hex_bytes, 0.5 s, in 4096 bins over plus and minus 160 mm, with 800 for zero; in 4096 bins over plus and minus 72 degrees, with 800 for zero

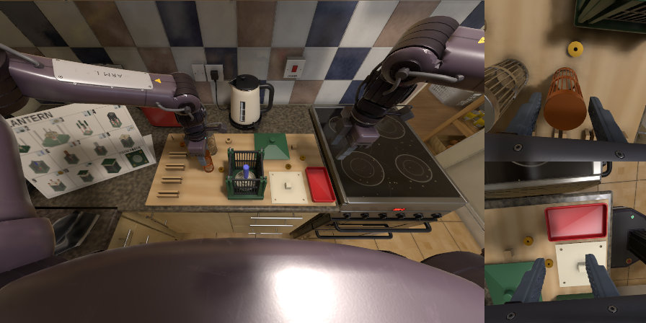R 300 406 307, 0 100 -1, 0 -1 -100, 48. L -148 520 358, 0 100 0, 0 0 -100, 57. Base. Head 0 57. Camera 629, 0 84 54, 100 0 0

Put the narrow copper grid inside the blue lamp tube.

8008008008008008008F48037FB80880C7FF800A6A800800800800800
